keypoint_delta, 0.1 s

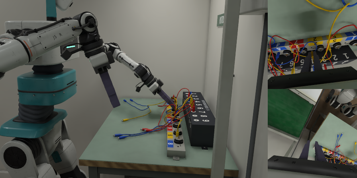R -60 222 779, 33 94 8, -22 0 97, 22. L 219 396 1329, 70 71 -9, 13 0 99, 10. Base. Camera 1251, 0 22 97, 100 -1 0

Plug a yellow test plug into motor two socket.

L500500500499500490501500510 B500500500
